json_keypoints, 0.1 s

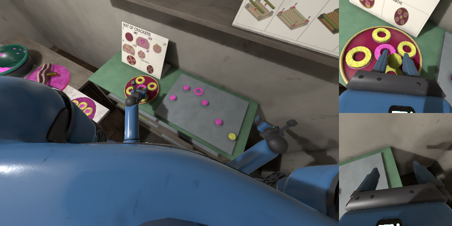R 442 -460 160, 73 -34 -59, -43 -91 0, 94. L 547 339 66, 83 12 -55, 14 -99 0, 42. Camera 88 15 772, 41 11 -91, 25 -97 0
{"right": {"points": [354.0, -419.1, 230.2, 466.1, -408.7, 159.6, 417.6, -511.9, 159.6]}, "left": {"points": [447.2, 325.0, 131.3, 551.1, 308.5, 65.9, 542.5, 369.5, 65.9]}}

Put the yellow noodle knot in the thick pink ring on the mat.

{"right": {"points": [354.6, -418.9, 230.1, 466.6, -408.5, 159.5, 418.2, -511.7, 159.5]}, "left": {"points": [468.9, 347.0, 127.2, 572.7, 330.7, 61.7, 564.2, 391.3, 61.6]}}
